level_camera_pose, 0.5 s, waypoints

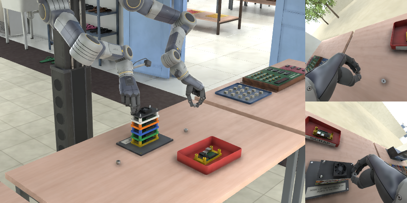R -70 725 1736, 0 100 0, 29 0 -96, 9, tips 15 34 124, 24 57 125, 7 58 125, -10 43 56, -22 42 51. L 200 769 1920, 0 100 -1, -100 0 0, 9, tips 15 -35 124, 24 -58 125, 6 -60 125, -10 -43 56, -22 -42 51. Base. Camera 1686, 0 37 93, 100 -1 0
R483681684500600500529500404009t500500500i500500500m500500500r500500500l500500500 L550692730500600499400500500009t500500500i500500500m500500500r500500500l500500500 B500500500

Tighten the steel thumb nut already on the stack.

R483681684500600500496500400000t501514496i499496498m500495498 L550692730500600500400500501000t501487496i499505498m500507497
